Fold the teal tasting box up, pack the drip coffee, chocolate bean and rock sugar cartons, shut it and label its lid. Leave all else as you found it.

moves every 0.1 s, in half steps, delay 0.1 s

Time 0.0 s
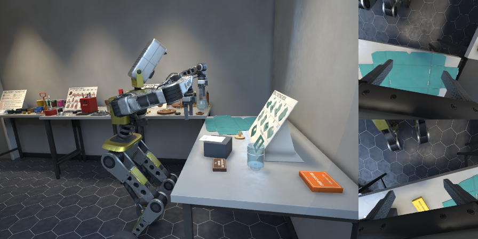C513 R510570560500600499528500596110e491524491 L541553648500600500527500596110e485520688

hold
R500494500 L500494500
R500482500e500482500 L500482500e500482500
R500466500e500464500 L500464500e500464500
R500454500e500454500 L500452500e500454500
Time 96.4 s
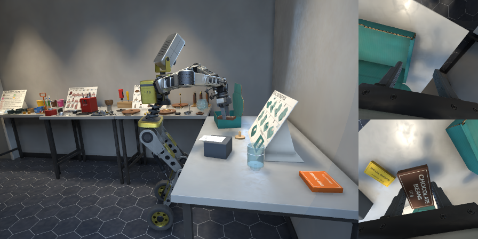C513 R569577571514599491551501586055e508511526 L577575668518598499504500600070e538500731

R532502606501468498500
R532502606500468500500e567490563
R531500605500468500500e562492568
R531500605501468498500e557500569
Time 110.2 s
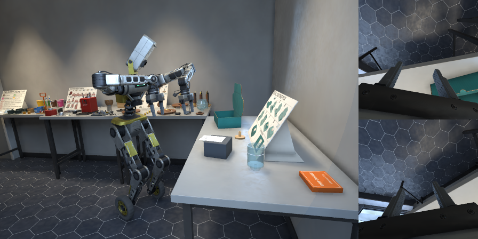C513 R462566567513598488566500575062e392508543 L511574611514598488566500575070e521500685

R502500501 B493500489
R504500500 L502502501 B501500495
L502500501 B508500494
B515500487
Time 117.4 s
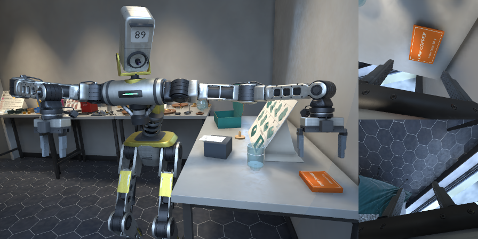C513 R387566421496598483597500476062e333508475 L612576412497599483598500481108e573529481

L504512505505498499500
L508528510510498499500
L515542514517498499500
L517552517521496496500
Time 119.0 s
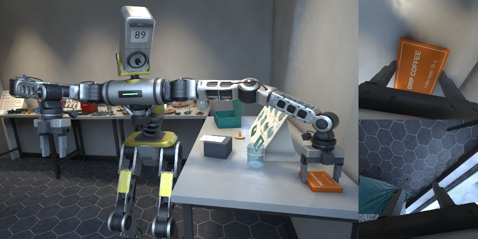C513 R387566421496598483597500476062e333508475 L616603417500600500599500484088e570525468

L500500500500500500490
L500500500500500500490
L500500500500500500490
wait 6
L499500502
hold
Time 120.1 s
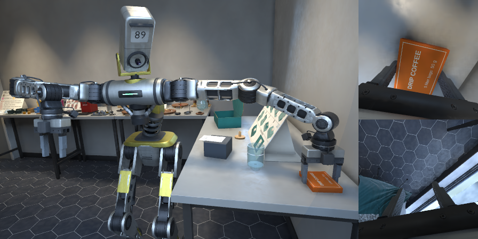C513 R387566421496598483597500476062e333508475 L616603417500600500599500484087e570525468

hold
hold
L500484500
L498464499
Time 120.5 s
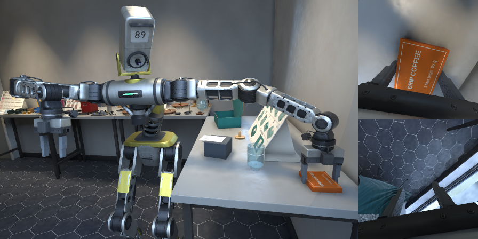C513 R387566421496598483597500476062e333508475 L616602417500600500599500484087e570525468

L492442498
L485428498
L463434492499502502500
L439448485497502501500e510506538
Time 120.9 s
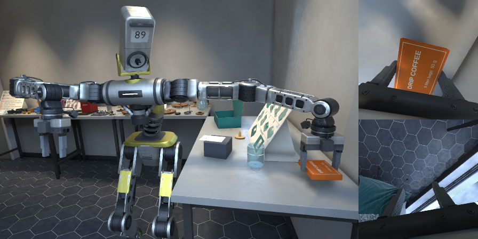C513 R387566421496598483597500476062e333508475 L613589416500600499599500484087e572526475

L418466481496502500500
L404478482496502502500
L397484480496502502500
L395486481496502502500
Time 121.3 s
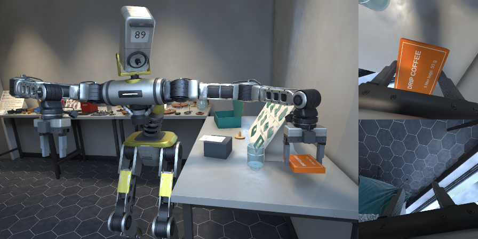C513 R387566421496598483597500476062e333508475 L595582412500600496598499483087e573528483

L394488486495504504500
L395490488495504504500
L394490490496502502500e499506495
L391490491496502502500
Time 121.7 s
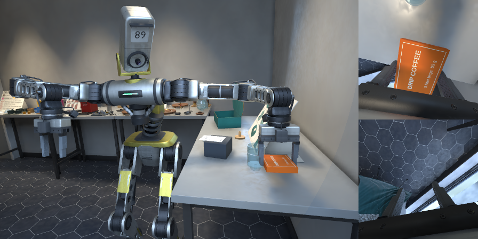C513 R387566421496598483597500476062e333508475 L572579409499600492598499481087e574528485

L393488492496502502500
L394490495496502502500
L392490494496502502500
L393488492496502502500
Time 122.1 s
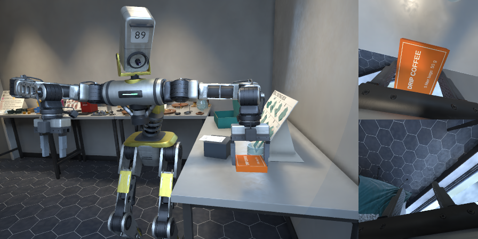C513 R387566421496598483597500476062e333508475 L549577407499599489598499480087e573527481

L396486491496504502500
L396486491496504502500
L396486491496502502500
L396486491496502502500
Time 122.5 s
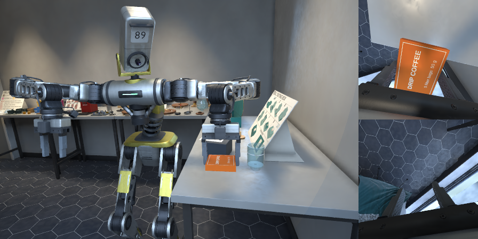C513 R387566421496598483597500476062e333508475 L525574404497599486597499478087e571523471

L400486491496502502500e467468434
L409488492e467464438
L430490496497502501500
L454496498
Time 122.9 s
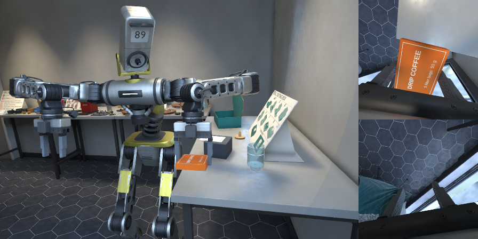C513 R387566421496598483597500476062e333508475 L504571402497599484597500477087e565516456

L479498499499500502500
hold
hold
hold
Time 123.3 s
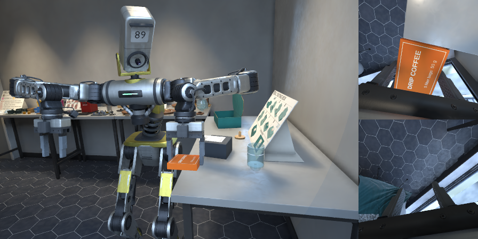C513 R387566421496598483597500476062e333508475 L500571402496599483597500476087e562515452

hold
B498500502
B493500506
B487500512
B479500519
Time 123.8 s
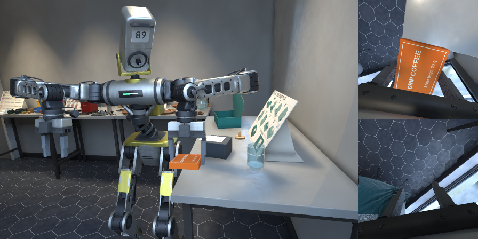C513 R388566422496598483597500477062e334508475 L502571405496599483597500478087e563515454

B472499525
R502498501 B466499531
B460499537
B454498542
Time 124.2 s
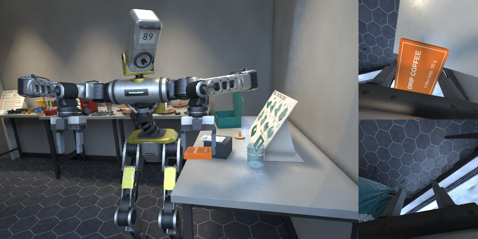C513 R399566430497598483599500485062e339508478 L514571422498599483599500486087e569515474

R502500501 B449498547
L501498503 B445497552
B441497555
B437497558
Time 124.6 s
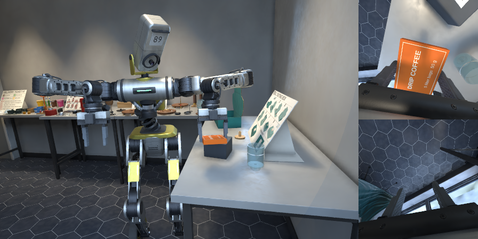C513 R417566446500598483600500500062e350508485 L532571456500599483600500501087e578515514

B434496561
B431496564
R500498500 B430496565
B429496566
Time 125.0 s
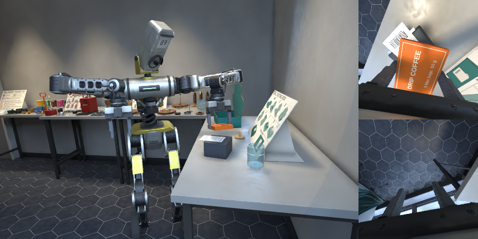C513 R435566471503598483598500519062e362508496 L546571503503599483598500520087e581515567

R500500500 B429495566
B429495565
B431496564
B433496563
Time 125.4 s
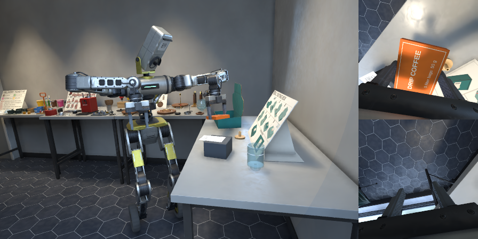C513 R449566501506598484592500538062e373508510 L551571554507598484592500539087e572515624

B435496560
B438497557
B442497554
B447498550
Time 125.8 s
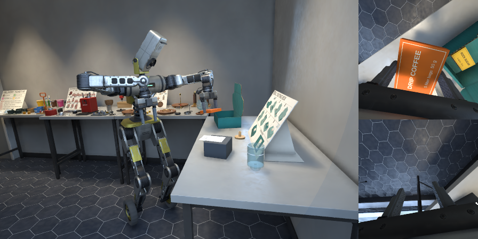C513 R456566529509598485584500555062e379508524 L547571600510598485583500555087e555515674

B452498545
R498500499 B457498539
B463499534
B469500529
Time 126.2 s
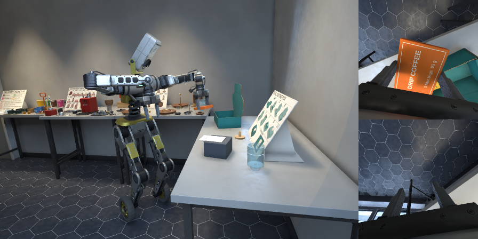C513 R458566550511598487576500565062e383508536 L539571632511598487575500566087e535515708

L501500498 B476500523
B483500516
R499502497 L500500496 B490500509
B497500505
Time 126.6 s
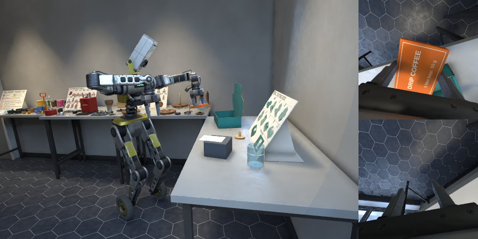C513 R458566560512598487572500570062e384508542 L533571647512598488571500570087e524515725

B504500508
B511500518
L502500501 B518500531
R502500501 B525501543
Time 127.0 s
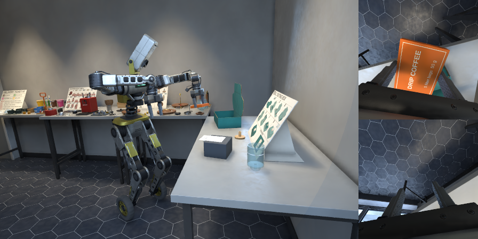C513 R464566560513598488569500573062e388508541 L536571650513598488568500573087e523515728

B531502553
B536502561
R502500501 L501500503 B540502567
B543503572
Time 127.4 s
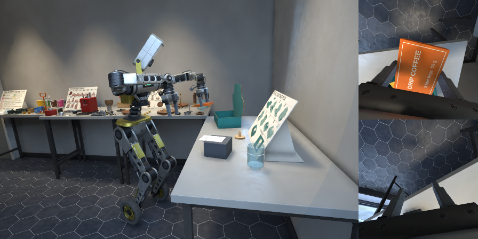C513 R492566562514598490555500583062e418508531 L547571663514599491555500584087e521515736

R502500501 B544503575
B544503576
B543503574
R500500500 B542503570
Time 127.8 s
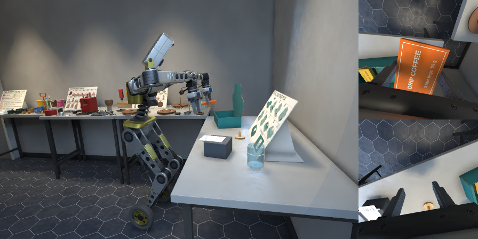C513 R528566572516598494535500594062e463508524 L559571683516599494534500594087e516515748

B538503565
B534502558
L498500499 B528501548
B522501537
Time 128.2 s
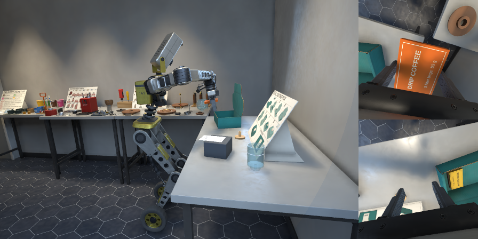C513 R556566587517598497516500599062e503508528 L565571701517599497516500599087e511515758

B515500526
R498498499 B508500514
R498498496 L499498497
hold
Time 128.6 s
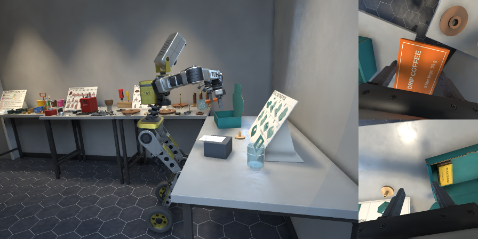C513 R565566593517598498510500600062e520508531 L567571708517599498509500600087e508515761

hold
hold
hold
L503502483
L507504465501500503500
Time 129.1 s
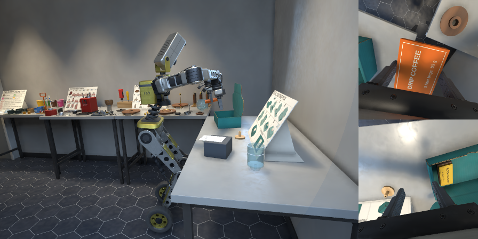C513 R565566592517598498510500600062e519508531 L566571707517599499509500600087e508515761

L515504439501498505500
L522506417500498507500
L524510402499498506500
L524510398499498506500e581482423
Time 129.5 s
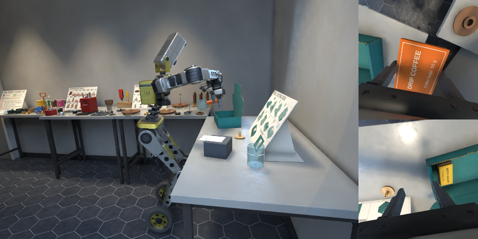C513 R565566592517598498510500600062e519508531 L570572695513599499508500600087e520512753

L524510398500498507500e576482415
L525508396500498507500e570492411
L525510396500498507500e561498406
L526510399499498506500e552504405
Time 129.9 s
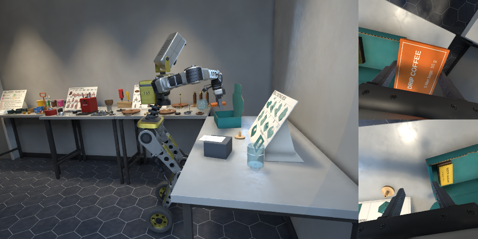C513 R565566592517598498510500600062e519508531 L576574672507600500506500600087e538509735

L526510399499498506500e544508403
L524514402499498506500e537514403
L518532420500498504500e527522416
L513552443500498504500e517528436
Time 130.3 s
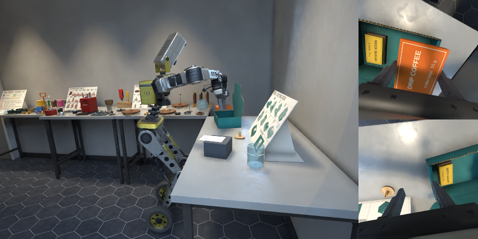C513 R565566592517598498510500600062e519508531 L581577650502600500504500600087e548510713

L510572471
L505582491
L502570501
L500548500
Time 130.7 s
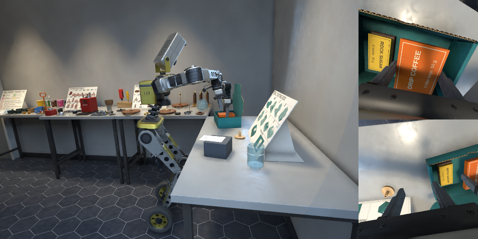C513 R565566592517598498510500600062e519508531 L583592642499600500503500600087e551519704

L500534500
L499530502500500500513
L499518502
hold
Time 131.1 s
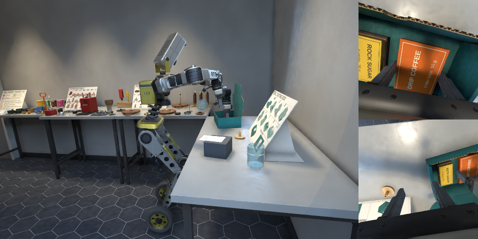C513 R565566592517598498510500600062e519508531 L583601642500600500504500600092e551524703

L500500500
hold
hold
R507494500501496498500 L500484500
R516484500502488497497 L500466500
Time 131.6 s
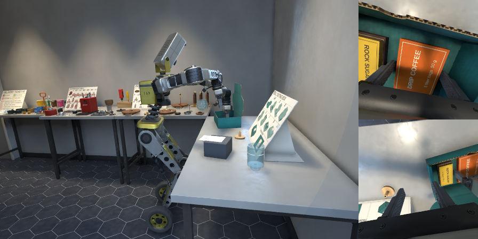C513 R565566592517598498509500600062e519508531 L583601642500600500504500600100e551524703

R528474500506480494500 L500440500
R534466502508474491500 L499420502500500500489e498454508
R538464502509470489500 L500418504e495452513
R539464505509468489496 L498428511500500500460e495460513
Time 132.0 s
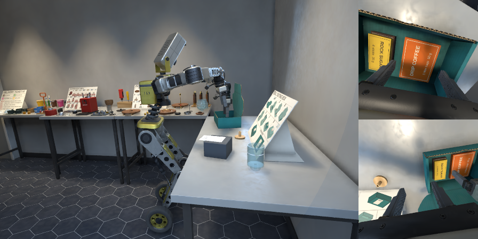C513 R571559593522597506493495600059e518508530 L583587642500600500504500600089e551518704

R536466505509468489500 L495450520
R535468504509468489500 L491472530502500501463
R536472503511468490500 L490488536
R536474503511466490497 L491494542500500500477
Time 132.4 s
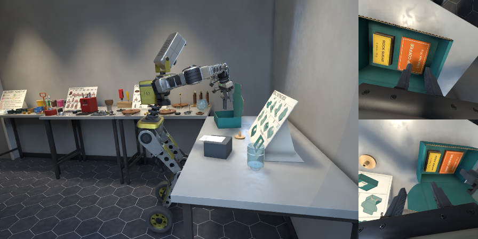C513 R580552594527594519468490594055e518508529 L582578647500600500504500600022e549511709

R533476503509466489500 L489496549
R532476505510468487500 L487496553500500500495
R532478505510468487500 L489496545
R528480503509468489500 L492496533
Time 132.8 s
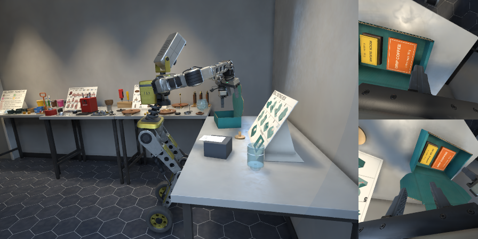C513 R587547595528590533445487582052e518510529 L579577658500600500504500600000e546511720

R527480505509468489500e509502508 L496498519
R526480507509468489500
R524478507509466489500
R522480506509466489500
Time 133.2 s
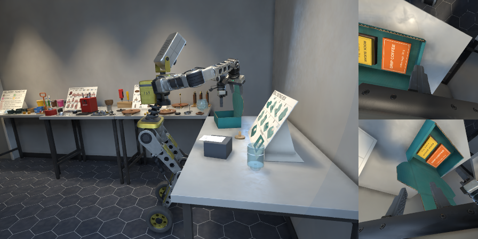C513 R593542596525585546425487565052e520512531 L578576661500600500504500600000e544510724

R524478507510468487500
R523480509509468489500 L500500500500502500500
R520480510509468489500
R517480510509468489500
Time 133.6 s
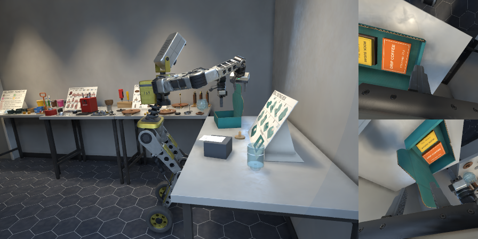C513 R598537598519580557410490543052e524514535 L578576661500600500505500600000e544510724

R516480512509468489500
R515480514509468489500
R513482513509468489500
R512482512508470491500
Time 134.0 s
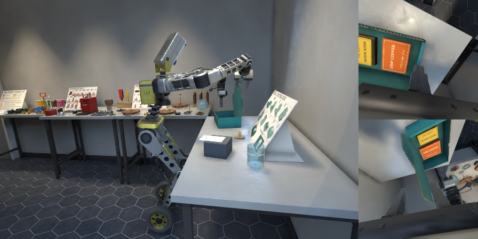C513 R601533600510574566402496519052e530515542 L578576661500600500505500600000e544510724

R508488510507478492500
R505492508505488496500
R502496504502494497500
R502498501501498498500
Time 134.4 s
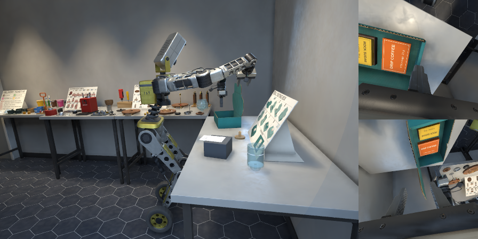C513 R603530602503571571400499505052e534514549 L578576661500600500505500600000e544510724

R500500500
hold
hold
R499522521498500499495 L500524500
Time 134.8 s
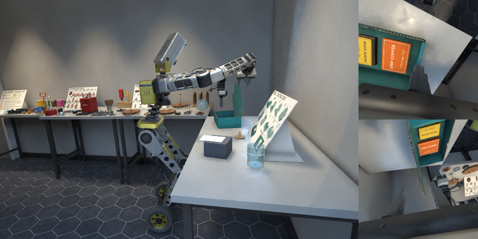C513 R603530602503570571400500504052e534514550 L578576661500600500505500600000e544510724

R499542541499500497492e499518495 L500548500e505516496
R500550551499500497500 L500550500
R498546546499500497500 L500534500
R497528528 L500518500
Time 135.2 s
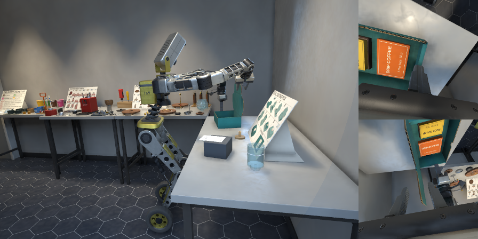C513 R602539611504571570400502504044e534517549 L578584661500600500505500600000e545513723

R501510510501500498500
hold
R503500499500500500460
R501500498500500500460
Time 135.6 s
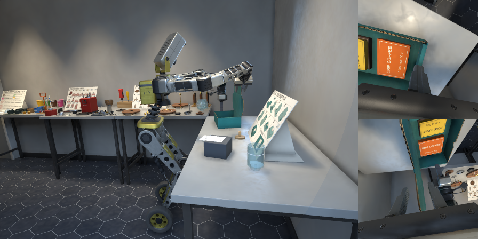C513 R602541613505571571400503504044e534520549 L578584661500600500504500600000e545514723

R502500501500500500464
hold
R502502501499500497500
R498502499499500486500
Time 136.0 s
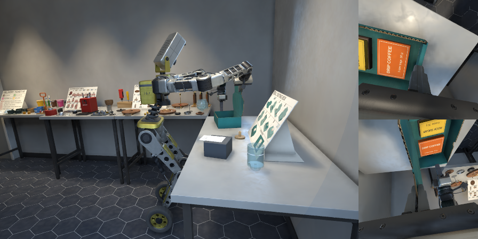C513 R602541613505571571400503504002e534520549 L579584661500600500504500600000e545514723

R496502500499500471500
R493504500497500466500
R493504500498498464500
R496504500497498463500e469508458
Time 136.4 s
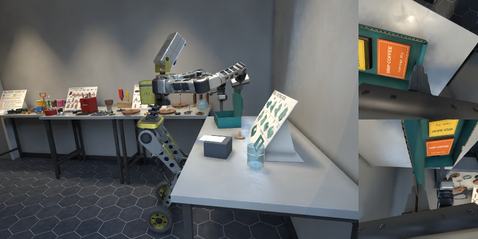C513 R600541613520569570403523505002e530522542 L579584661501600500504500600000e545514723

R496506500498500461500
R496506500497500463500
R496506500497500463500
R496508500497500463500
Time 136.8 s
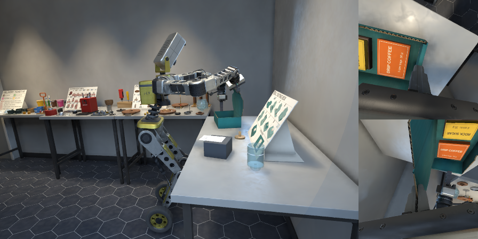C513 R598542613538561569413549504002e523524533 L579584661501600500504500600000e545514723

R496508500497500463500
R496508500498500464500
R497508501498500464500
R498510499497500463500
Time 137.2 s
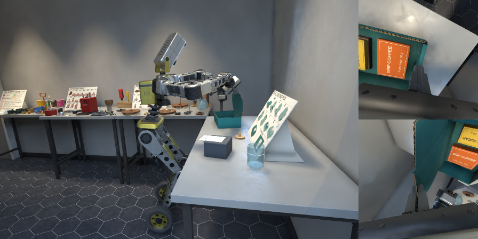C513 R596542613553549569430571503002e517528527 L579584661501600500504500600000e545514723

R498510499497500463500e477512484
R498510499497500466500e477512484
R498510499497500466500
R498510499497500466500
